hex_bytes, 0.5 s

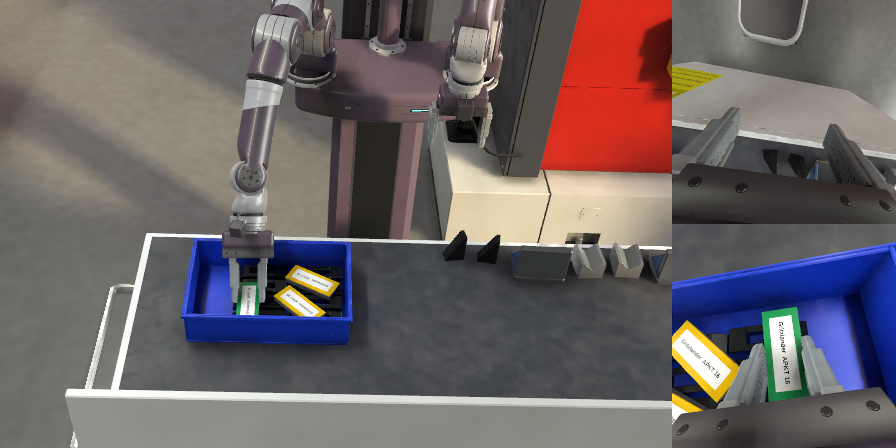R -116 1225 1155, 3 77 -64, -100 0 -4, 39. L 296 1096 1500, 0 100 0, 100 0 1, 94. Camera 2198, 3 67 74, 100 -4 0

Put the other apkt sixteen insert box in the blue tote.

8047FD804800800800713800800800800800800000
